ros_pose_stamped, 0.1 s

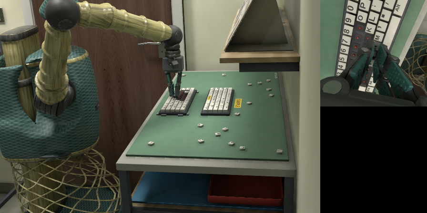R 601 -197 56, -1 -7 -100, -100 9 0, 10. Base. Camera 804 -1936 600, -14 93 -33, 99 13 -7
pose: {position: {x: 0.6006, y: -0.1972, z: 0.0559}, orientation: {x: 0.675, y: -0.737, z: 0.024, w: 0.027}}
gripper: {position: 0.0099}
base: {forward: 0.0000, left: 0.0000, turn_left: 0.000}

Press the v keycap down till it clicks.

pose: {position: {x: 0.6006, y: -0.1968, z: 0.0563}, orientation: {x: 0.675, y: -0.737, z: 0.025, w: 0.027}}
gripper: {position: 0.0001}
